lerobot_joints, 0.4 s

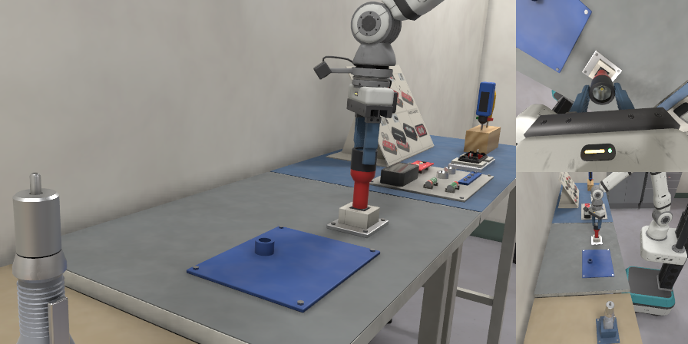R joints -17 16 112 0 52 143, 503 135 935, 0 1 -100, 81 -59 0, 44. Torso joints 410. Camera -62 930 1121, 71 -67 -23, -68 -73 4
{"j1.pos": -16.8, "j2.pos": 16.0, "j3.pos": 111.7, "j4.pos": 0.5, "j5.pos": 52.1, "j6.pos": 142.6, "grip.pos": 40, "t1.pos": 409.6}

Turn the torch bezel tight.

{"j1.pos": -16.8, "j2.pos": 15.9, "j3.pos": 111.8, "j4.pos": 0.4, "j5.pos": 52.0, "j6.pos": 146.5, "grip.pos": 49, "t1.pos": 409.6}
